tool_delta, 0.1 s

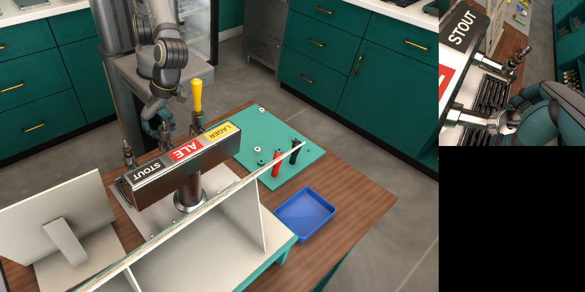R -139 541 598, 31 95 7, -93 31 -20, 32, tips 13 17 104, 20 61 105, 5 61 105. Base. Camera 747, 1 71 71, 100 -2 0

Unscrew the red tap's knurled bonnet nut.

R501499499500476427485t501511498i499494499m500492498 B500500500
